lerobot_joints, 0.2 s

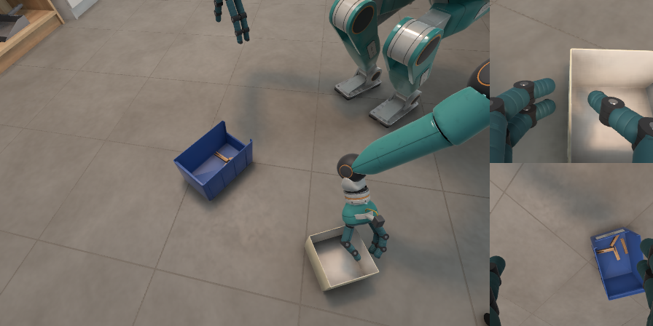R joints 88 72 -40 113 75 -96 -33, 560 -238 400, 0 0 -100, 0 100 0, 126, tips 0 -75 146, 12 74 147, -12 74 147. L joints 87 45 -96 55 -150 68 56, 579 436 84, 24 70 -67, 95 -32 -1, 31, tips 0 25 146, 12 -24 146, -12 -23 147. Torso joints 14. Camera 896 418 763, -25 -50 -83, -84 53 -6
{"right_j1.pos": 88.4, "right_j2.pos": 71.7, "right_j3.pos": -40.1, "right_j4.pos": 112.7, "right_j5.pos": 75.2, "right_j6.pos": -96.4, "right_j7.pos": -32.7, "right_grip.pos": 100, "right_thumb_x.pos": 0.0, "right_thumb_y.pos": -74.9, "right_thumb_z.pos": 145.6, "right_index_x.pos": 11.5, "right_index_y.pos": 73.7, "right_index_z.pos": 146.7, "right_middle_x.pos": -11.5, "right_middle_y.pos": 73.7, "right_middle_z.pos": 146.7, "left_j1.pos": 87.1, "left_j2.pos": 45.3, "left_j3.pos": -95.7, "left_j4.pos": 55.0, "left_j5.pos": -150.4, "left_j6.pos": 67.9, "left_j7.pos": 55.9, "left_grip.pos": 25, "left_thumb_x.pos": 0.0, "left_thumb_y.pos": 25.0, "left_thumb_z.pos": 145.7, "left_index_x.pos": 11.5, "left_index_y.pos": -23.6, "left_index_z.pos": 146.5, "left_middle_x.pos": -11.5, "left_middle_y.pos": -23.1, "left_middle_z.pos": 146.5, "t1.pos": 14.3}

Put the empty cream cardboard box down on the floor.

{"right_j1.pos": 88.4, "right_j2.pos": 71.7, "right_j3.pos": -40.1, "right_j4.pos": 112.7, "right_j5.pos": 75.2, "right_j6.pos": -96.4, "right_j7.pos": -32.7, "right_grip.pos": 100, "right_thumb_x.pos": 0.0, "right_thumb_y.pos": -74.9, "right_thumb_z.pos": 145.6, "right_index_x.pos": 11.5, "right_index_y.pos": 73.6, "right_index_z.pos": 146.8, "right_middle_x.pos": -11.5, "right_middle_y.pos": 73.6, "right_middle_z.pos": 146.8, "left_j1.pos": 89.3, "left_j2.pos": 51.2, "left_j3.pos": -95.4, "left_j4.pos": 66.7, "left_j5.pos": -150.3, "left_j6.pos": 73.9, "left_j7.pos": 57.2, "left_grip.pos": 43, "left_thumb_x.pos": 0.0, "left_thumb_y.pos": 36.3, "left_thumb_z.pos": 145.4, "left_index_x.pos": 11.5, "left_index_y.pos": -35.6, "left_index_z.pos": 146.2, "left_middle_x.pos": -11.5, "left_middle_y.pos": -35.1, "left_middle_z.pos": 146.2, "t1.pos": 14.3}
